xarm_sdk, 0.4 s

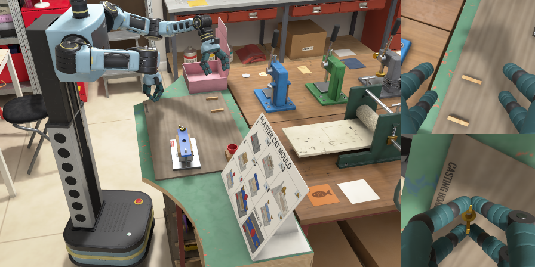R 281 147 916, 0 0 -100, 77 63 0, 0, tips 19 -4 130, 19 9 131, -19 6 131, -19 -7 131. L 583 146 1068, 32 -48 -82, -83 -56 0, 75, tips 19 46 131, 19 -45 131, -19 -45 131, -19 45 131. Base. Camera 673 -1583 1903, -8 82 -57, 100 8 -2
right.set_servo_cartesian([280.8, 146.6, 915.6, -179.9, 0.0, 129.4])
right.set_gripper_position(0)
right.move_thumb(19.0, -3.9, 130.2)
right.move_index(18.6, 9.4, 131.0)
right.move_middle(-18.6, 5.9, 130.8)
right.move_ring(-18.6, -7.5, 130.6)
left.set_servo_cartesian([583.2, 146.2, 1068.3, 179.9, -35.2, -55.8])
left.set_gripper_position(569)
left.move_thumb(18.6, 45.6, 131.3)
left.move_index(18.6, -45.4, 131.3)
left.move_middle(-18.6, -45.2, 131.3)
left.move_ring(-18.6, 45.2, 131.2)
base.move(0.0, 0.0, 0.0)

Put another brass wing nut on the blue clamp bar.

right.set_servo_cartesian([315.8, 68.6, 938.2, -179.9, 0.0, 121.1])
right.move_thumb(18.9, 20.1, 114.2)
right.move_index(18.6, -28.0, 103.3)
right.move_middle(-18.6, -29.4, 102.3)
right.move_ring(-18.6, 27.5, 104.6)
left.set_servo_cartesian([583.2, 146.0, 1068.3, 179.9, -35.1, -55.9])
left.move_thumb(18.6, 45.8, 131.2)
left.move_index(18.6, -45.2, 131.1)
left.move_middle(-18.6, -45.6, 131.3)
left.move_ring(-18.6, 45.4, 131.1)
base.move(0.0, 0.2, 0.0)
